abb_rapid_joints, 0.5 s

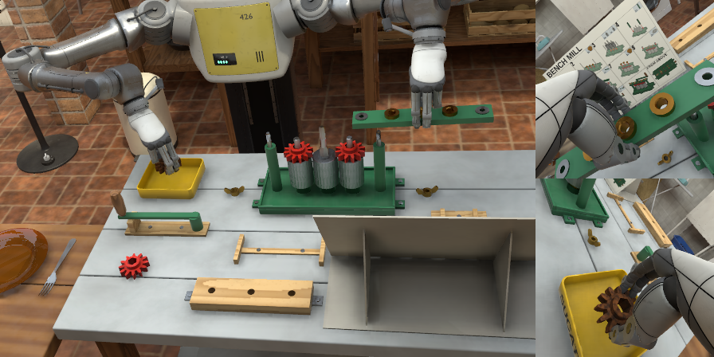R joints 65 71 -54 123 -106 62 -148, 513 -152 67, 0 1 -100, 80 60 1, 47, tips 13 17 134, 26 81 136, 7 80 136, -11 46 60. L joints 54 96 -33 112 87 -72 33, 598 476 231, -1 1 -100, -100 6 1, 42, tips 14 -21 134, 25 -79 136, 6 -79 135, -11 -47 60. Torso joints 561. Camera 1725 368 1006, -76 -17 -63, -10 99 -14
T_ROB_R: MoveAbsJ [64.5,71.5,-54.0,123.0,-105.8,61.8,-147.9], vmax, fine, tool0;
T_ROB_R: g_MoveTo 46.9;
T_ROB_R: Set_thumb [13.1,17.4,134.0];
T_ROB_R: Set_index [25.6,81.0,135.6];
T_ROB_R: Set_middle [7.1,80.1,135.6];
T_ROB_R: Set_ring [-11.0,46.4,60.1];
T_ROB_L: MoveAbsJ [53.8,95.8,-33.0,112.5,87.0,-71.8,32.5], vmax, fine, tool0;
T_ROB_L: g_MoveTo 41.6;
T_ROB_L: Set_thumb [13.7,-21.0,134.1];
T_ROB_L: Set_index [25.4,-78.8,135.7];
T_ROB_L: Set_middle [6.0,-78.8,135.1];
T_ROB_L: Set_ring [-11.0,-46.8,60.4];
Set_torso [561.2];

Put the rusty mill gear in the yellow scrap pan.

T_ROB_R: MoveAbsJ [62.2,70.1,-55.3,122.9,-109.5,60.4,-147.0], vmax, fine, tool0;
T_ROB_R: g_MoveTo 31.9;
T_ROB_R: Set_thumb [13.1,42.4,128.9];
T_ROB_R: Set_index [25.1,70.2,133.6];
T_ROB_R: Set_middle [6.1,67.6,132.3];
T_ROB_R: Set_ring [-11.0,45.6,60.6];
T_ROB_L: MoveAbsJ [54.1,95.8,-32.8,112.5,87.2,-72.3,32.5], vmax, fine, tool0;
T_ROB_L: g_MoveTo 27.0;
T_ROB_L: Set_thumb [12.7,-63.1,119.1];
T_ROB_L: Set_index [23.4,-56.8,129.7];
T_ROB_L: Set_middle [6.4,-58.2,127.1];
T_ROB_L: Set_ring [-11.0,-46.9,60.4];
